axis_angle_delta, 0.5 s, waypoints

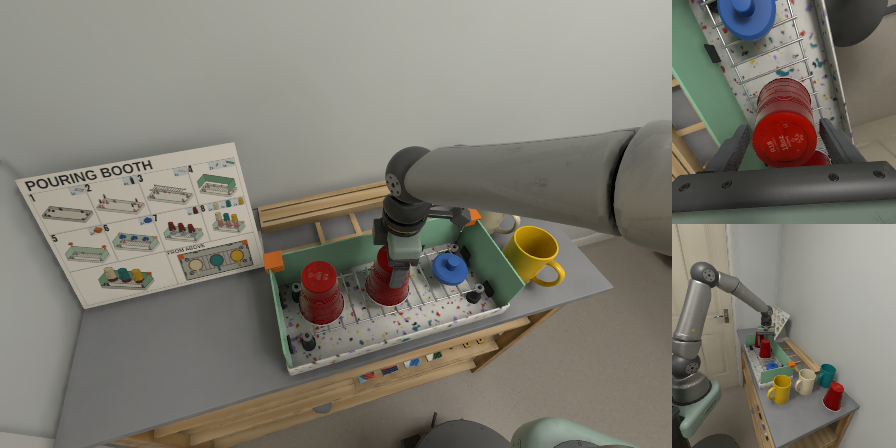R 427 -240 157, 0 0 -100, -36 93 0, 80. Base. Camera 412 101 682, 22 -58 -78, -94 -35 -1

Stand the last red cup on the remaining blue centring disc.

position: -1.2 -2.6 5.0; rotation: -0.18 0.83 0.53 0.3
base: 0.0 0.0 0.0
